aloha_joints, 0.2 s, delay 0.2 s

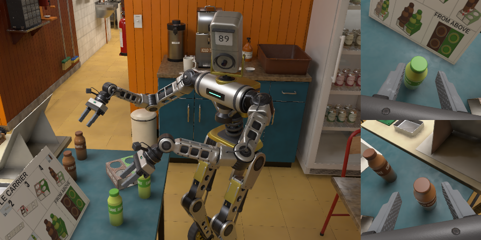R joints 26 46 4 94 -130 72 -4, 570 -439 994, 77 6 -64, 8 -100 0, 65. L joints 66 26 -57 76 -131 57 18, 675 99 993, 69 -33 -64, -43 -90 0, 50. Torso joints 409. Base. Camera 1194 1021 1744, -58 -68 -44, -76 65 1
[1.155, 0.447, -0.990, 1.329, -2.286, 0.993, 0.310, 0.45, 0.457, 0.805, 0.071, 1.638, -2.269, 1.252, -0.077, 0.59, 0.409, 0.000, 0.000, 0.000]

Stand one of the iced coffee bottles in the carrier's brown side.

[1.156, 0.446, -0.990, 1.328, -2.286, 0.993, 0.309, 0.45, 0.464, 0.796, 0.059, 1.623, -2.278, 1.240, -0.081, 0.59, 0.409, 0.000, 0.000, 0.000]
